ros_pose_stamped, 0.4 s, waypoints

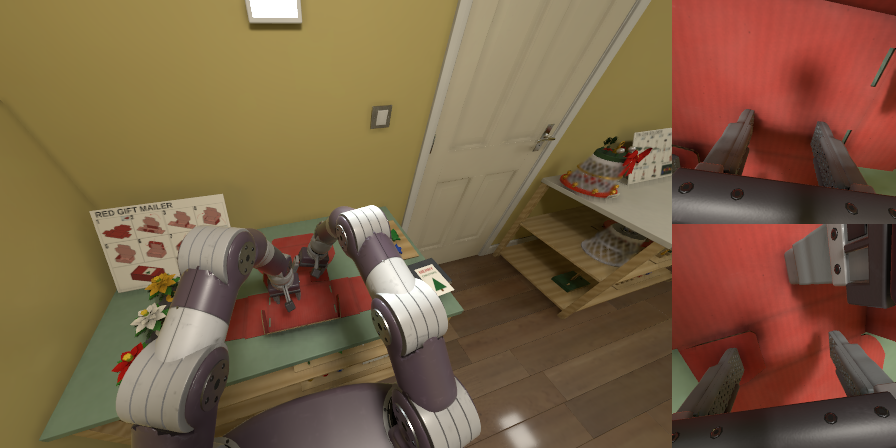R 541 -29 40, 10 36 -93, 1 93 36, 88. L 471 43 17, 15 0 -99, 2 100 0, 60. Base. Camera 21 -21 724, 73 -18 -66, -24 -97 0
right_pose: {position: {x: 0.5410, y: -0.0291, z: 0.0397}, orientation: {x: 0.013, y: 0.981, z: 0.185, w: 0.048}}
right_gripper: {position: 0.0879}
left_pose: {position: {x: 0.4713, y: 0.0429, z: 0.0165}, orientation: {x: 0.012, y: 0.997, z: 0.000, w: 0.073}}
left_gripper: {position: 0.0596}
base: {forward: 0.0000, left: 0.0000, turn_left: 0.000}

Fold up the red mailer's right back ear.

right_pose: {position: {x: 0.5434, y: -0.0597, z: 0.0584}, orientation: {x: -0.052, y: 0.990, z: 0.117, w: 0.052}}
right_gripper: {position: 0.0880}
left_pose: {position: {x: 0.4704, y: 0.0450, z: 0.0128}, orientation: {x: 0.064, y: 0.995, z: -0.011, w: 0.081}}
left_gripper: {position: 0.0600}
